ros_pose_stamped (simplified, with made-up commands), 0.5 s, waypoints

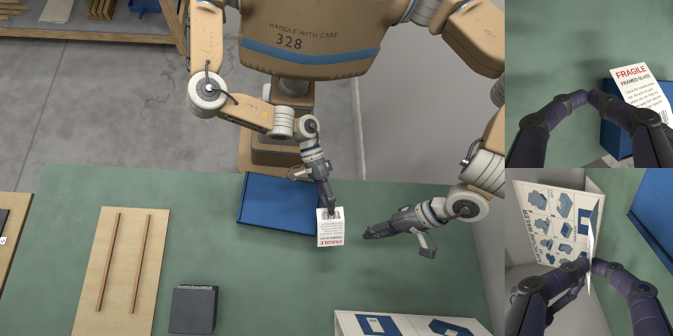R 537 94 152, 86 40 -32, -33 -6 -94, 0, tips 0 -6 145, 0 6 146. L 597 203 144, 30 -46 -84, 2 -87 49, 0, tips 0 6 146, 0 -7 146. Base. Camera 641 -116 824, -29 -2 -96, -9 100 1
right_pose: {position: {x: 0.5373, y: 0.0938, z: 0.1518}, orientation: {x: -0.667, y: 0.465, z: -0.292, w: 0.504}}
right_gripper: {position: 0.0000}
right_thumb: {thumb_x: 0.0000, thumb_y: -0.0057, thumb_z: 0.1454}
right_index: {index_x: 0.0000, index_y: 0.0065, index_z: 0.1460}
left_pose: {position: {x: 0.5973, y: 0.2032, z: 0.1445}, orientation: {x: 0.957, y: 0.047, z: 0.146, w: 0.247}}
left_gripper: {position: 0.0000}
left_thumb: {thumb_x: 0.0000, thumb_y: 0.0061, thumb_z: 0.1455}
left_index: {index_x: 0.0000, index_y: -0.0074, index_z: 0.1463}
base: {forward: 0.0000, left: 0.0000, turn_left: 0.000}

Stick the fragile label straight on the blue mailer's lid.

right_pose: {position: {x: 0.5336, y: 0.0905, z: 0.1540}, orientation: {x: -0.666, y: 0.464, z: -0.292, w: 0.506}}
right_thumb: {thumb_x: 0.0000, thumb_y: 0.0009, thumb_z: 0.1417}
right_index: {index_x: 0.0000, index_y: -0.0059, index_z: 0.1398}
left_pose: {position: {x: 0.5938, y: 0.2004, z: 0.1474}, orientation: {x: 0.957, y: 0.046, z: 0.149, w: 0.246}}
left_thumb: {thumb_x: 0.0000, thumb_y: 0.0036, thumb_z: 0.1441}
left_index: {index_x: 0.0000, index_y: -0.0036, index_z: 0.1447}
base: {forward: -0.0618, left: -0.0069, turn_left: -0.208}
